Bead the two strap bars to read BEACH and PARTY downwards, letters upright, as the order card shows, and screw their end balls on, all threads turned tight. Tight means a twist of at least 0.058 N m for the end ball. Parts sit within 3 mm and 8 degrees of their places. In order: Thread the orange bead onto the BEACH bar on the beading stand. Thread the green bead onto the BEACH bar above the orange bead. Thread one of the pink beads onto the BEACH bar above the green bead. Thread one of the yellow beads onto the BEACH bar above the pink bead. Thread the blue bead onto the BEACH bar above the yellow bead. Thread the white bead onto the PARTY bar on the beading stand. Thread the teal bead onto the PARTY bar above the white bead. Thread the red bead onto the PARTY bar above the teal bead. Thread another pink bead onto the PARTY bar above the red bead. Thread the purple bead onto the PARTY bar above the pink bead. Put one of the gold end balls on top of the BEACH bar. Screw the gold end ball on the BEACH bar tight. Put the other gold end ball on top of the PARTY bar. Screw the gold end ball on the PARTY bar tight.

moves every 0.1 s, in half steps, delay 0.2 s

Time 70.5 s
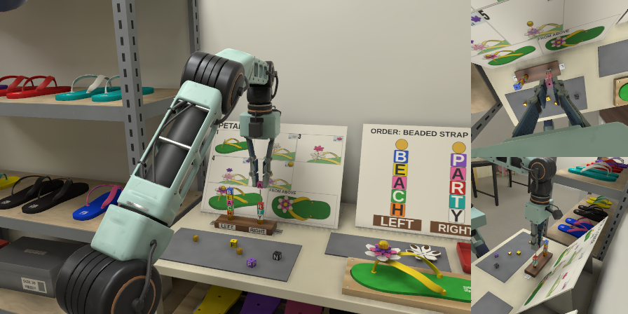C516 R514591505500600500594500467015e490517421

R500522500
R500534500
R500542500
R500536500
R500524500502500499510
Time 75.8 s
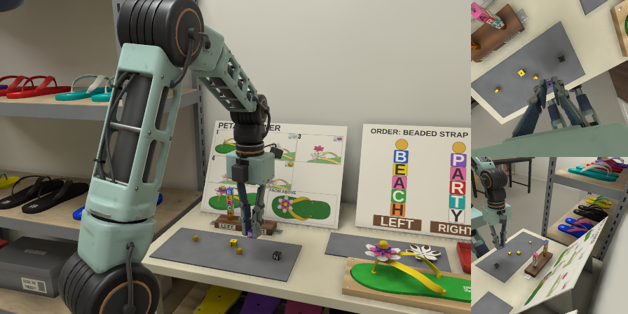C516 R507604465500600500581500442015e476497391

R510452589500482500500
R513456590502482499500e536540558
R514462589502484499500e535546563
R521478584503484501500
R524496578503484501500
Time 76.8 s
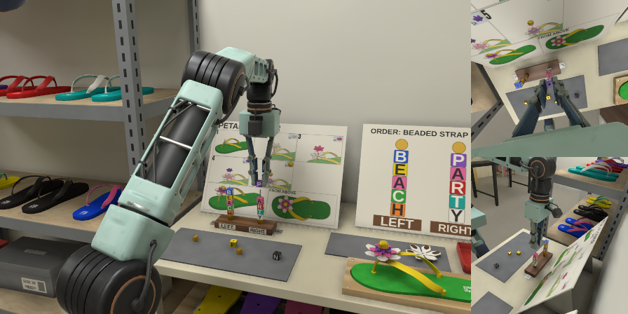C516 R514590505500600500594500466015e491517420

hold
R500506500
R500514500
R500524500
R501528502
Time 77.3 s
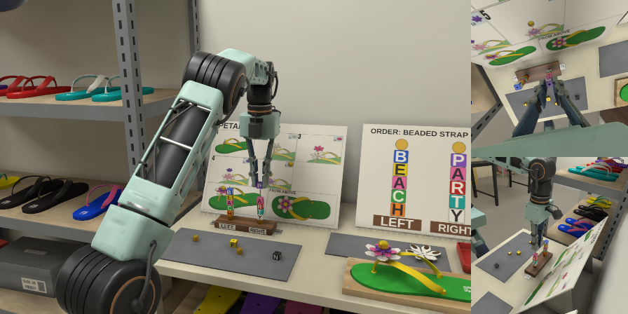C516 R514591506500600500594500467015e491517420

R500526500
R500522500500500500510
R500512500
hold
hold
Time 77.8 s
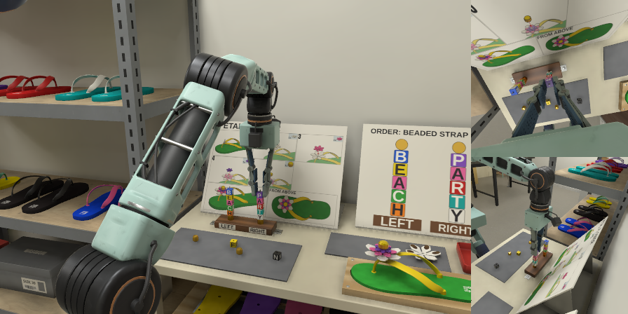C516 R514598506500600500594500467022e491518421

hold
hold
R495500487
R490498471500498500500
R481496454500490500500
R471498443500482500500
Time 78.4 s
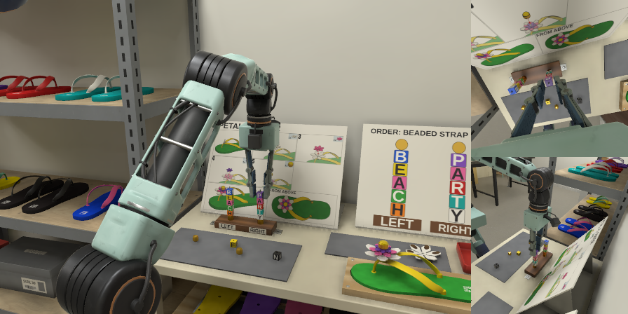C516 R513598504500600500594500467025e491517420

R449510452500472500500
R427524468497466499500
R417534482497464499500
R416536489500464500500
R411538489500462500500
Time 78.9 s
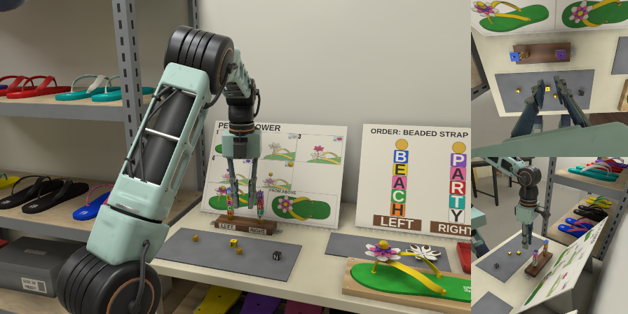C516 R500601492501600500599499489026e486507409

R412536491498462501500
R414536490498464501500
R421534491498468501500
R440524493501474502500
R464514496501484502500e502502504
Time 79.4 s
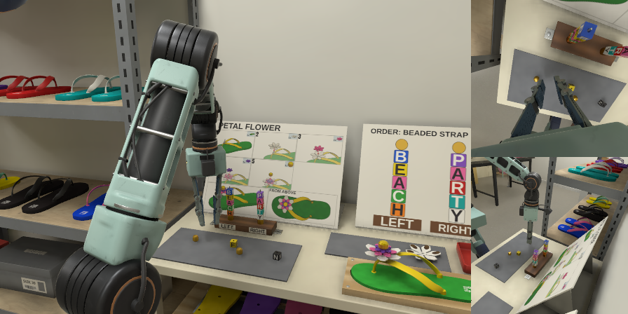C516 R477611490501600500597499524026e480505409

R484506499
hold
R500500500500500500500
hold
R500502500
R500514500
R500528500
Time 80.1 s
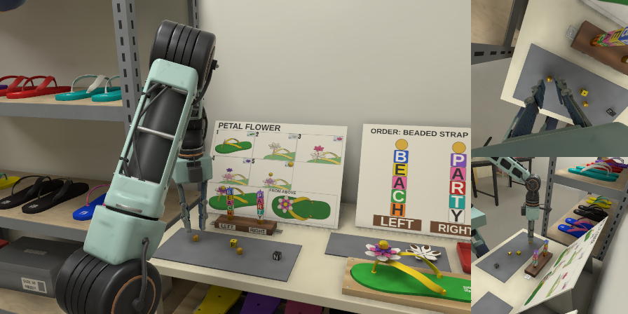C516 R470614489500600500594500533026e479505410

R500534500
R500532500
R500520500
hold
hold
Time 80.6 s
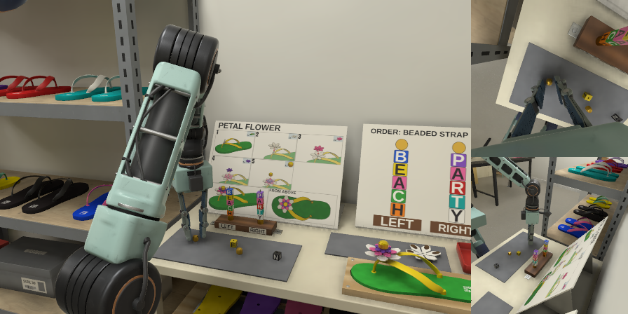C516 R470620489500600500594500533025e481507413

R500498500500500500484
hold
hold
hold
hold
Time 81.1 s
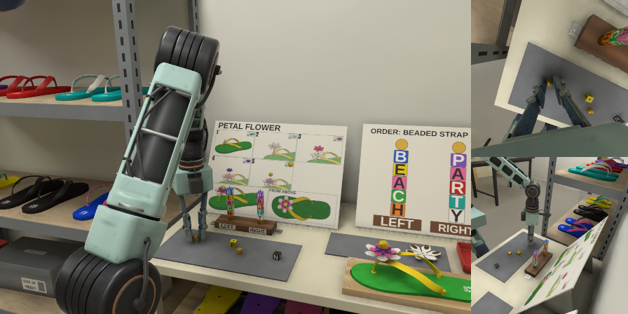C516 R470621489500600500594500533015e481507413

R500500500500500500493
hold
hold
R500488500
R500474500500498500500
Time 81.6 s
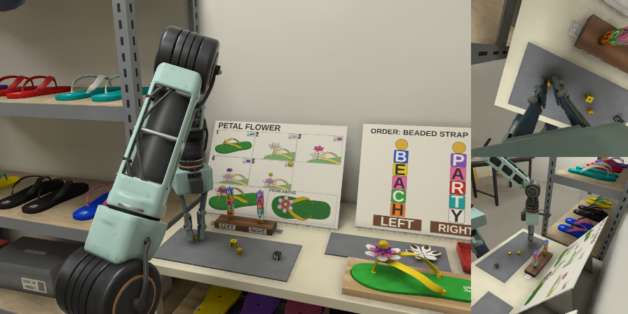C516 R470621489500600500594500533015e481507413

R502456499500488500500
R504448503500476500500
R514444511500468500500
R527444518498464501500
R535448525498464501500
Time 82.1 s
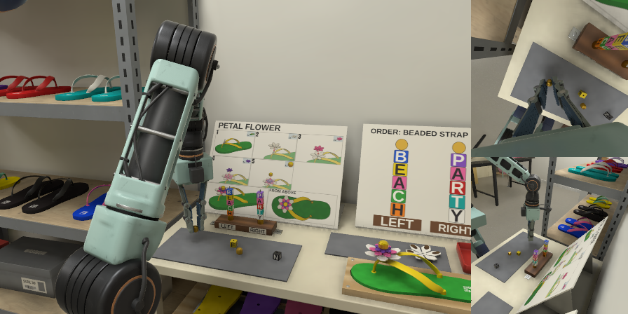C516 R470613489500600500591500542015e480505409

R539452527500464500500
R540454529500464500500
R541454528499464498500
R540456529499464498500
R539456532502464499500
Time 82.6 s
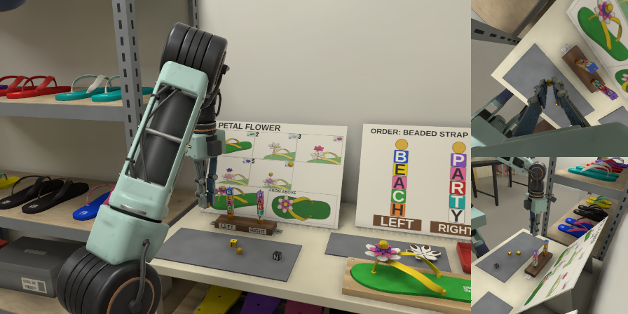C516 R480599496500600500572500570015e484507410

R539462536502464499500
R535474543500464500500
R527490549500464500500
R521502550500466500500
R515512537502476499500
